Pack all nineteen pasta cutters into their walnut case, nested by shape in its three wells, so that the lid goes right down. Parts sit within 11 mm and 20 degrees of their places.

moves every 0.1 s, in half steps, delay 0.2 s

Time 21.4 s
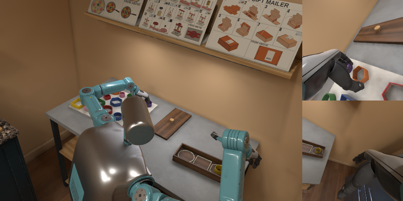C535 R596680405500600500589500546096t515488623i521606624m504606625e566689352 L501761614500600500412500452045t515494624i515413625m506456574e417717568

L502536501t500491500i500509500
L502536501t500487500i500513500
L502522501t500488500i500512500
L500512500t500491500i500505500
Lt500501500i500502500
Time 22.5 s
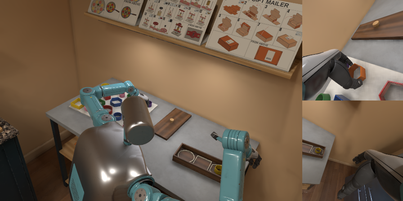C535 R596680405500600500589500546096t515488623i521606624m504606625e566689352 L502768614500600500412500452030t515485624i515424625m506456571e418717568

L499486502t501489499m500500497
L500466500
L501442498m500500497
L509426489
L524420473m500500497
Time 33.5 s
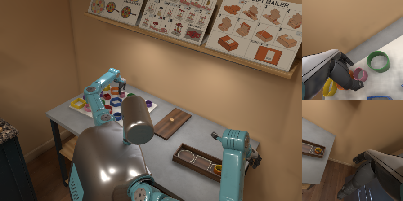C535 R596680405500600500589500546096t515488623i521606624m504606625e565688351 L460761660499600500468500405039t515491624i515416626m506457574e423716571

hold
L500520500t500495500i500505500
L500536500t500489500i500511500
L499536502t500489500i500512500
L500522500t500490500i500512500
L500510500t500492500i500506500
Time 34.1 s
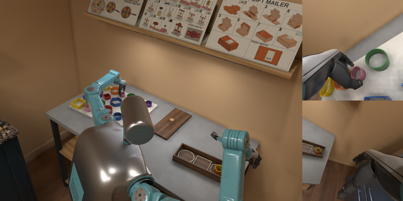C535 R596680405500600500589500546096t515488623i521606624m504606625e565688351 L460766660499600500468500405027t515482625i515425626m506457574e424716571

Lt500499499i501504499
Lt500496499i501508498m500500498
L500504500t501492498i502511497m500500497
Li501510498m500500497
Lt501489498i501510498m500500497
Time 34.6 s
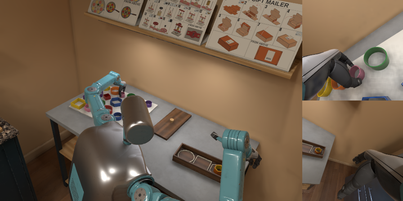C535 R596680405500600500589500546096t515488623i521606624m504606625e565688351 L460767660500600500468500405025t515482624i515428625m506457572e424716571

Lm500500497
L500496500m500500497
L500486500m500500497
L500466500
L500442500m500500497
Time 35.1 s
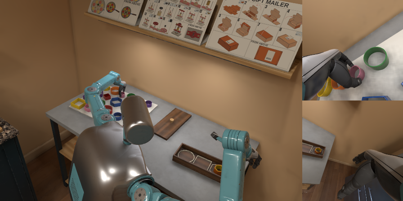C535 R596680405500600500589500546096t515488623i521606624m504606625e565688351 L460766660499600500468500405024t515482624i515428625m506456568e423716571

L508426488500502500500
L523420467500506500500m500500497
L542436443500512500500
Re500498500 L556468421500520500500e466510481
L564492409498526499500m500499499
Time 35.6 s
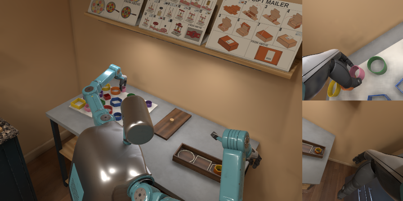C535 R596680405500600500589500546096t515488623i521606624m504606625e565688351 L465749653500600500464500407024t515481624i515428625m506456564e421715570

L567502405498528499500
L569504403497530500500
L567502402497532500500
L567502402497532500500
L569504403498532499500e496508499
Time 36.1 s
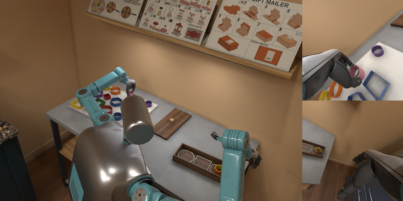C535 R596680405500600500589501546096t515488623i521606624m504606625e565688351 L482748629499600501442500418025t515481624i515428625m506456563e413717565

L570504402498532499500
L570502402498532499500
L569502403497532500500
L569502403497530500500
L569502403497530500500
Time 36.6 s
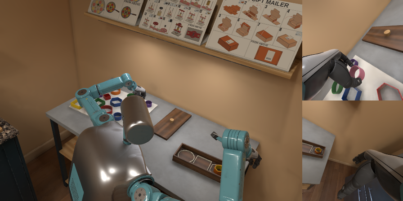C535 R596680405500600500589500546096t515488623i521606624m504606625e565688351 L500748604500600501422500438025t515481624i515428625m506456563e414717566

L569502403498530499500
L567502405498532499500
L566502404500532500500
L567502405500530500500
L567500405498530499500
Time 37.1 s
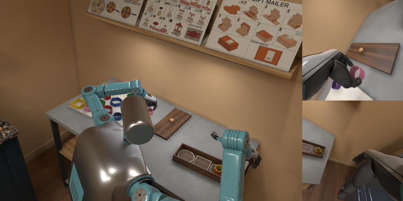C535 R596680405500600500589500546096t515488623i521606624m504606625e565688351 L518749579500600501408500462025t515481624i515428625m506456563e424715571

L567500405497530500500t502489499
L567500405499532502500e581482523
L567502405500530500500
L567500405500530497500
L566502404498530499500
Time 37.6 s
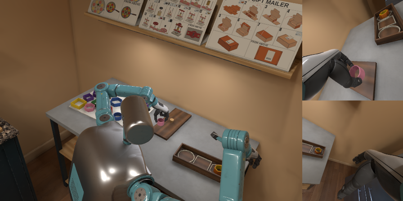C535 R596680405500600500589500546096t515488623i521606624m504606625e565688351 L535749554499600501401499488025t516482624i515428625m506456563e444711577

L567500405498530499500
L567500405500530500500e604482490
L567500405500532500500
L567500405498530499500
L567502405498526499500
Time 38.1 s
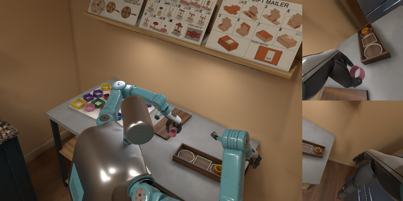C535 R596679405500600500589500546096t515488623i521606624m504606625e565688351 L553749529499600501401499516025t516482625i515428625m506456563e471707576

L562508411498520499500
L554518420500512500500e581498462
L540526442501506498500e558502471
L522530469e530510484
L508530488498502499500e508512497
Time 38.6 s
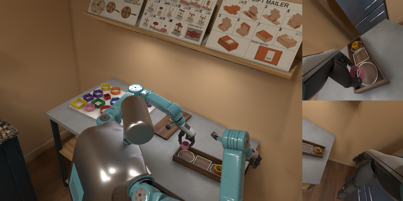C535 R596680405500600500589500546096t515488623i521606624m504606625e565688351 L568753508499600501405499531025t516482625i515428625m506456563e494707567

L503520497e503512500
L500510500e497506503
Le499502502
hold
L500500500
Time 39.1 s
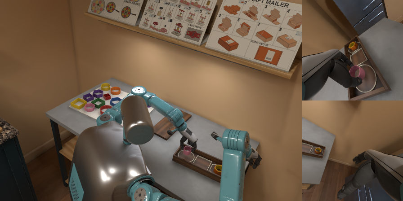C535 R596680405500600500589500546096t515488623i521606624m504606625e565688351 L569757507500600500405500532025t516482625i515428625m506456563e495709567

hold
hold
L500506500
L500512500
L500524500
L500532503502500501500
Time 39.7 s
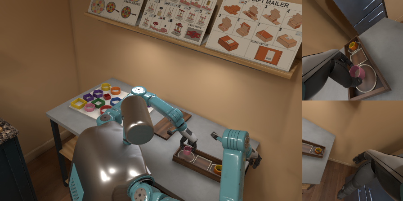C535 R596680405500600500589500546096t515488623i521606624m504606625e565688351 L569758507500600500405500532025t516482625i515428625m506456563e495710567

L500536503
L500532500
L500522500
L500512500
L500506500t500489498
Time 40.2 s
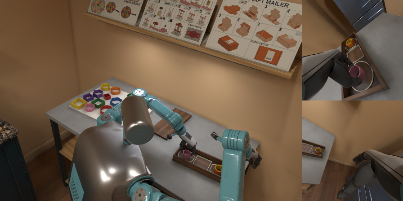C535 R596680405500600500589500546096t515488623i521606624m504606625e565688351 L569766507499600501405499532025t516482625i515428625m506456563e496714567

hold
hold
L500500500500498500500t500492499i501507499
Lt500497500i500502500
Lt500501500i500499500
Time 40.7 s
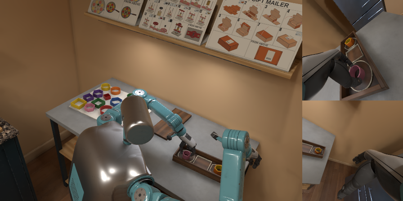C535 R596680405500600500589500546096t515488623i521606624m504606625e565688351 L569767507499600501405499531025t516481624i515428625m506456563e496715567

L500498500t500501500i500499500
L500490500t500502500i500498500
L500476500t500502500i500498500
L499456502t500506500i500494500m500500502
L495440506t500510500i500489500m500501506
L475440526t500513500i500485500m500502507e467466516
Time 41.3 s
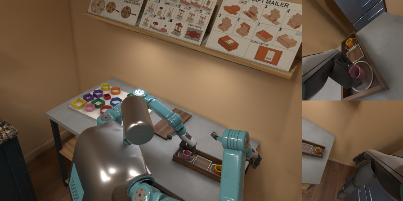C535 R596680405500600500589500546096t515488623i521606624m504606625e565688351 L569763507499600501405499531029t516484625i515425625m506456563e496712567

L451450550m500501507e435470531
L432472568m500500506
L424490577
L422500580i500499500
L422500580499498502500
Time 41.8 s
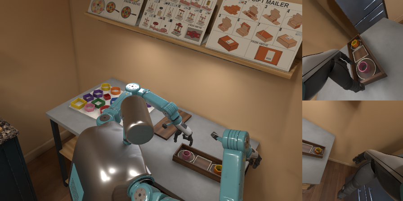C535 R596679405500600500589500546096t515488623i521606624m504606625e565688351 L558752518500600501405499531049t515498625i515410625m506457573e478708574

L422500580
L423500579
L423502579
L422502580502498501500
L422500580
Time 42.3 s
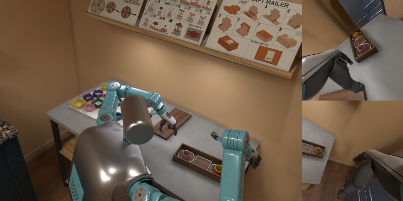C535 R596680405500600500589500546096t515488623i521606624m504606625e565688351 L538751538500600500405500530050t515498625i515409625m506457574e448712578

L422500580500498500500
L423500582
L423500582
L423500579e430510468
L423500579499498502500e440514469
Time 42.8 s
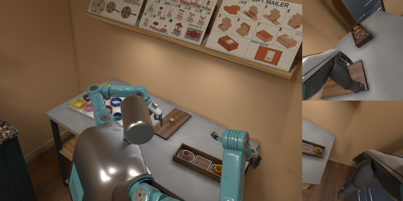C535 R596680405500600500589500546096t515488623i521606624m504606625e565688351 L517752559500600500404500529050t515498625i515409625m506457574e422715570

L423500579e450514469
L422500580e460508473
L423504579502498501500e466508475
L428510576e476508482
L444528558
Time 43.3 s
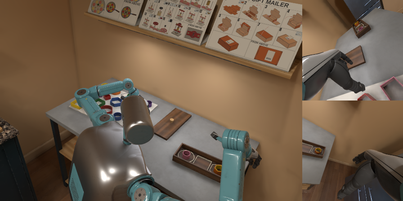C535 R596680405500600500589500546096t515488623i521606624m504606625e565688351 L497752580500600500404500528050t515498625i515409625m506457574e409718562

L466544536
L483544517
L495530506
L500514500
hold
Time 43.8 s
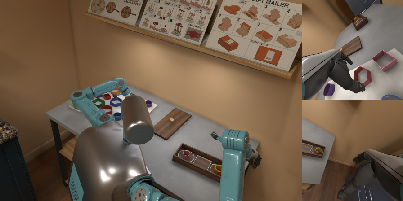C535 R596680405500600500589500546096t515488623i521606624m504606625e565688351 L486760591500600500404500527050t515498625i515409625m506457574e406719560

hold
L500500500
hold
L500510500t500495500i500506500
L502530501t500490500i500511500
L502536501t500489500i500512500
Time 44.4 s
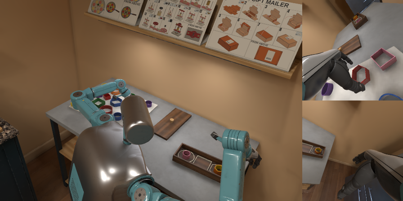C535 R596680405500600500589500546096t515488623i521606624m504606625e565688351 L486761591500600500404500527050t515498625i515409625m506457574e406719560

L500528500t500489500i500511500
L500516500t500491500i500505500
L500508500500498500500t500499500i501503500
Lt500495500i501507500m500500498
Lt501491499i501510499m500500497
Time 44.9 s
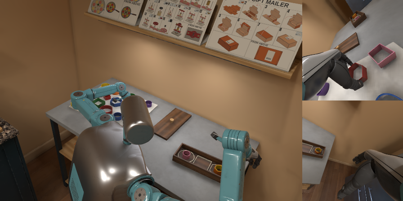C535 R596680405500600500589500546096t515488623i521606624m504606625e565688351 L487767591500600500404500527036t515489625i515420625m506457574e406719560

Lm500500497
Lt501489499i501511499m500500497
Lm500500497
Lm500500497
L499492502t501489499m500500497
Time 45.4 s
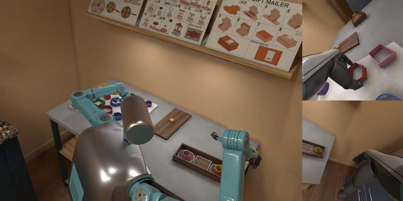C535 R596680405500600500589500546096t515488623i521606624m504606625e565688351 L487767591500600500404500526035t515489624i515421625m506457570e406719560

L497478500
L500452500m500500497
L504430495
L521420482500498500500
L542426465500494500500m500499498e518500516
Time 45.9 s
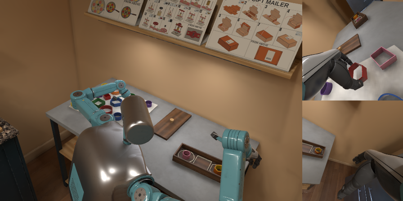C535 R596680405500600500589500546096t515488623i521606624m504606625e565688351 L487758591500600500403500526035t516488624i515421626m506457565e406718560

L566454443500490500500
L580482430500486500500
L587500422499484502500
L590502422498484499500
L588500421498484499500
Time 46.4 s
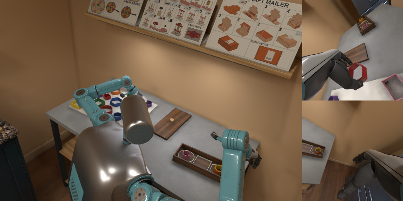C535 R596680405500600500589500546096t515488623i521606624m504606625e565688351 L503748576499600501401499517036t516488624i515421626m506456563e413716565

L587500422498482499500
L587502422498482499500
L590502422500482497500
L590500422501482498500
L590500422500482500500e623486523
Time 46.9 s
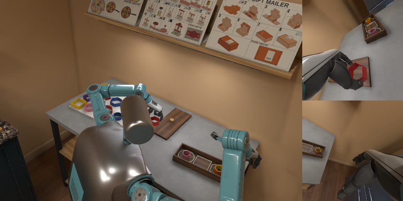C535 R596680405500600500589500546096t515488623i521606624m504606625e565688351 L527749556500600500400500501036t516488624i515421626m506456563e434713575

L587500422498482499500e627478510
L587500422498482499500
L587500422500482500500
L589502423500482500500
L589502423501484498500
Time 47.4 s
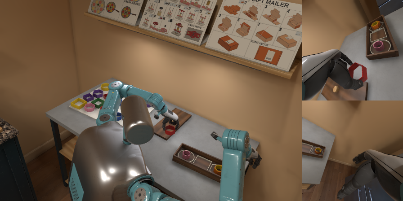C535 R596679405500600500589500546096t515488623i521606624m504606625e565688351 L550749536499600500401499485036t516488624i515421626m506456563e468709577

L588502421500484497500e621484450
L588500421500484497500
L589500423500482500500
L589502423500482500500
L587502422500482500500
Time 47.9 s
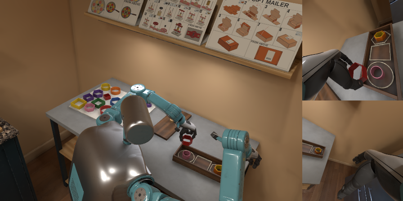C535 R596680405500600500589500546096t515488623i521606624m504606625e565688351 L573749515499600500404499470036t516488624i515421626m506456563e500705563

L587500422501484498500e584492404
L587500422500484497500e575492396
L589500423500484497500e566498388
L589502423500486497500e559502379
L580510430501490498500
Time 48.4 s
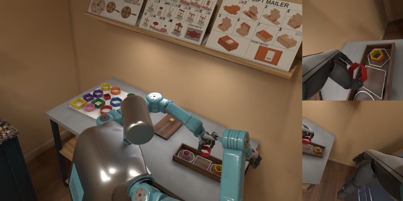C535 R596679405500600500589500546096t515488623i521606624m504606625e565688351 L596749495499600500410499456036t516488624i515421626m506456563e522704536

L571520440501492498500
L547530461
L524534481
L511528496
L504516501
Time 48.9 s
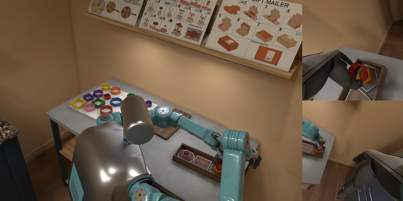C535 R596680405500600500589500546096t515488623i521606624m504606625e565688351 L611755482499600501413499450036t516488624i515421626m506456563e530709512

hold
L500502500498500499500
hold
hold
hold
